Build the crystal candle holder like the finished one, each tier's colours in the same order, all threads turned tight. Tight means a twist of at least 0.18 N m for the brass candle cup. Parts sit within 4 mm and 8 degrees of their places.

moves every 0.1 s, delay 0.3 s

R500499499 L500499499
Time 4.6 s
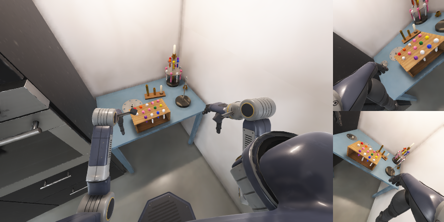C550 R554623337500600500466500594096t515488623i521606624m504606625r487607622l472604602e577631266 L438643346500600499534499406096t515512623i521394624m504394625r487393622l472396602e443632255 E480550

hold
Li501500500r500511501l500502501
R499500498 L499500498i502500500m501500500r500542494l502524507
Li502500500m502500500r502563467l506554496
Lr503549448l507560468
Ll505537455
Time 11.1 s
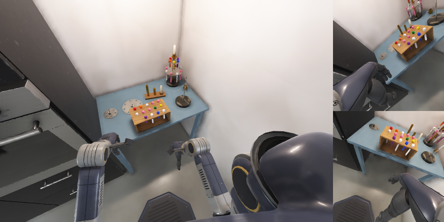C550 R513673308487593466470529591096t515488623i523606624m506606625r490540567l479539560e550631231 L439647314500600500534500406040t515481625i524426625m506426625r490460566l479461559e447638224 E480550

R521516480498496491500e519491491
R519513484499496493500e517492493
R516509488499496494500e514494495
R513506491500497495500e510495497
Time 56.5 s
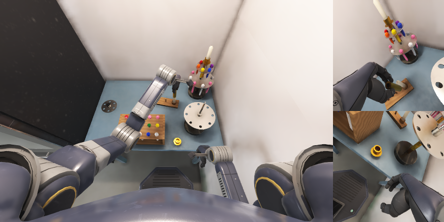C559 R548684279500591458500542591041t515519624i524575626m507574625r490540566l478539560e556619200 L515642373500600500467500406014t516472624i523442625m506442625r490459557l479459552e460619291 E500559

L536460464
L536461464
L535463464
L531469468
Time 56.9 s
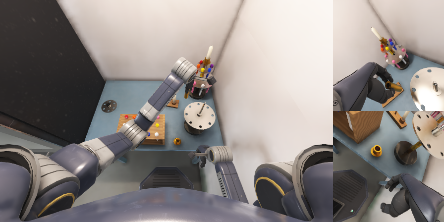C559 R548684279500591458500542591041t515519624i524575626m507574625r490540566l478539560e556619200 L531624358500600500467500406014t515471624i523442625m506442625r490458556l478459551e468616292 E500559

L525476473
L516488482
L509498489
hold
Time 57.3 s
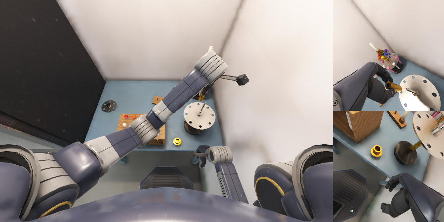C559 R548684280500591458500542591041t515519624i524575626m507574625r490540566l478539560e556619201 L545610344500600500467500406014t515471624i523442625m506442625r490458556l478459551e479609294 E500559

L500500498
hold
hold
hold
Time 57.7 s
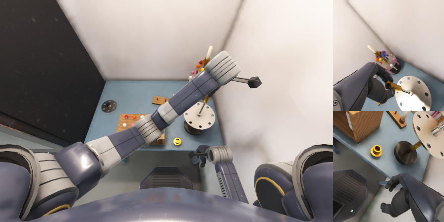C559 R548684280500591458500542591041t515519624i524575626m507574625r490540566l478539560e556619201 L549608340500600500467500406014t515471624i523442625m506442625r490458556l478459551e483607293 E500559

hold
Lt499488497i499506498r500499500
hold
hold
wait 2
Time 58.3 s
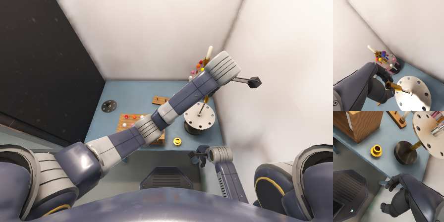C559 R548684280500591458500542591041t515519624i524575626m507574625r490540566l478539560e556619200 L549609340500600500467500406014t515471624i523442625m506442625r490457556l478459551e483607293 E500559

L498499499
hold
hold
hold
L500503499499500502500
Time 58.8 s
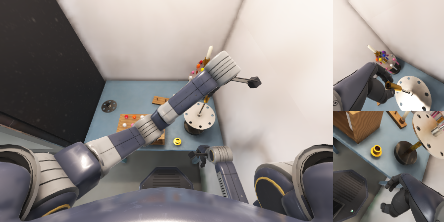C559 R548684280500591458500542591041t515519624i524575626m507574625r490540566l478539560e556619200 L549609340500600500467500406014t515472624i523442625m506442625r490457556l478459551e483607293 E500559

L500508500498500503500m500508496
L500510499
L499512499
L499514499
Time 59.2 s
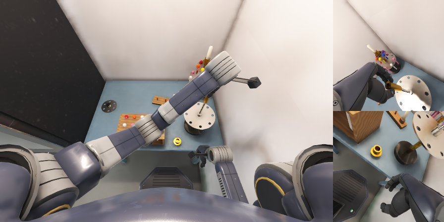C559 R548684280500591458500542591041t515519624i524575626m507574625r490540566l478539560e556619201 L549610340498600498467498406014t515472624i523442625m506442625r490457556l478459551e483607293 E500559

L498518499
L499528499
L499538499
L499540499
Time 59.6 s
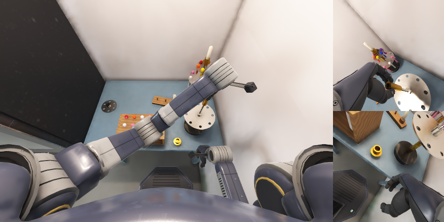C559 R548684280500591458500542591041t515519624i524575626m507574625r490540566l478539560e556619200 L549616340497600498467497406014t515472624i523443625m506442625r490457556l478459551e482608292 E500559

L499536498
L499526498t500488497i500504499
L499515499t499491498i500503499m499506497
L499506499t500490498m499507497
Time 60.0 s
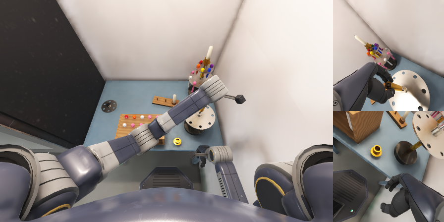C559 R548684280500591458500542591041t515519624i524575626m507574625r490540566l478539560e556619200 L549632340497600498467497406014t515472624i523443625m506442625r490457556l478459551e478615288 E500559

Lt500491498m500506497
Li499502499
hold
Lt500493498i500502499m500505497
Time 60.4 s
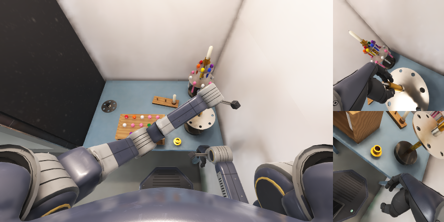C559 R548684280500591458500542591041t515519624i524575626m507574625r490540566l478539560e556619201 L549638340497600498467497406014t515472624i524443625m506442625r490457556l478459551e476618285 E500559

Lt500498500i500501500m500502500
L499499499500501500500t500501500i500499500m500499500
Lt500502500i500498500m500498500
L499499499500502500500t500503500i500497500m500497500
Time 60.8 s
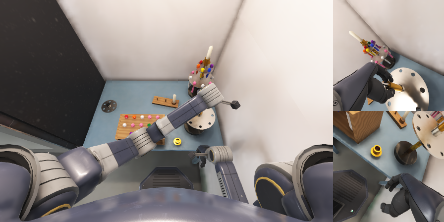C559 R548684280500591458500542591041t515519624i524575626m507574625r490540566l478539560e556619200 L549638340497600498467497406015t515472624i524442625m507442625r490457556l478459551e476618285 E500559

Lt500504500i500496500m500496500
L499498499500501500500t500507500i500488500m500489500r500502503l500501501
L499491499t500503500r500502506l501502505
L498483499r500500505l500501504e501494508
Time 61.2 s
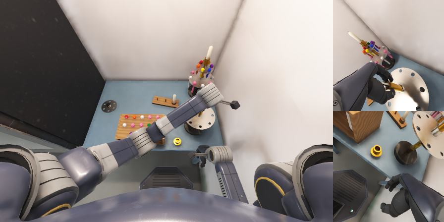C559 R548684280500591458500542591041t515519624i524575626m507574625r490540566l478539560e556619201 L549638340497600498464497407021t514475625i524439625m507439625r490457556l478459551e476618285 E500559

L494479499r500500503e499494508
L486481500r500500502l500500502
L469493499r500500502
L453506499500500499500r500500502
